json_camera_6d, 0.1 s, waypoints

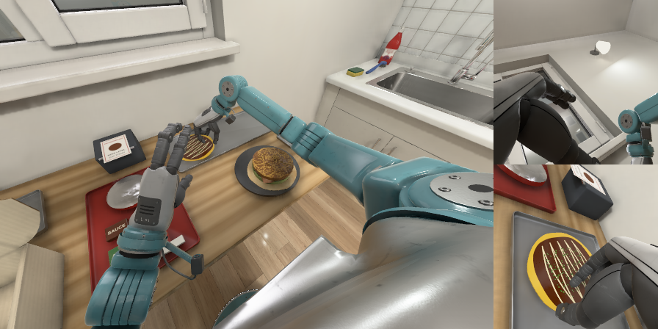R -143 -90 622, 0 67 75, -100 -7 6, 16, tips 15 25 124, 15 68 125, 7 44 74. L -120 -14 324, 10 -60 79, -14 78 61, 96, tips 15 12 123, 21 -106 124, 4 -106 125. Base. Head -34 49. Camera 443, 0 -66 -75
{"right": {"position": [-0.143, -0.090, 0.622], "rotation": [-0.097, 0.742, -0.663, -0.995, -0.072, 0.064], "gripper": 0.016, "thumb": [0.015, 0.025, 0.124], "index": [0.015, 0.068, 0.125], "middle": [0.007, 0.044, 0.074]}, "left": {"position": [-0.120, -0.014, 0.324], "rotation": [0.985, 0.171, 0.001, -0.136, 0.782, 0.609], "gripper": 0.096, "thumb": [0.015, 0.012, 0.123], "index": [0.021, -0.106, 0.124], "middle": [0.004, -0.106, 0.125]}, "base": [0.000, 0.000, 0.000], "head": [-0.599, 0.849]}

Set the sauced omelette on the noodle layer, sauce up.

{"right": {"position": [-0.147, -0.079, 0.634], "rotation": [-0.097, 0.744, -0.661, -0.995, -0.074, 0.063], "gripper": 0.015, "thumb": [0.015, 0.025, 0.124], "index": [0.015, 0.068, 0.125], "middle": [0.007, 0.044, 0.073]}, "left": {"position": [-0.120, -0.014, 0.324], "rotation": [0.985, 0.170, -0.006, -0.132, 0.786, 0.604], "gripper": 0.096, "thumb": [0.015, 0.012, 0.123], "index": [0.021, -0.106, 0.124], "middle": [0.004, -0.106, 0.125]}, "base": [0.000, 0.000, 0.000], "head": [-0.593, 0.851]}
